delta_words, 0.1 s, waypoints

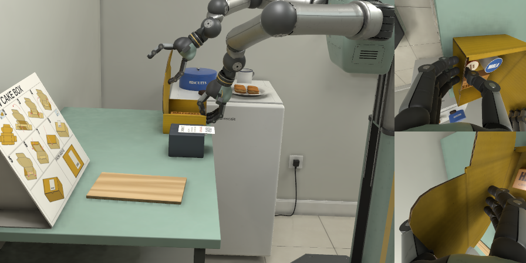R -118 351 1905, -76 65 -8, 65 76 -2, 101, tips 0 -59 145, 23 60 146, 0 59 147, -23 57 147. L 55 496 1793, -35 90 26, -93 -37 3, 3, tips 0 12 145, 23 -12 147, 0 -9 147, -23 -6 147. Base. Camera 559, 1 30 95, 100 -4 0

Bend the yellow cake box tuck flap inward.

R right 6 down 10 away 1 tipleft 5 close 1t500500500i500497501m500499500r500500500 L right 0 tipaway 0 close 3t500497499i500502500m500501499r500502499 B500501500
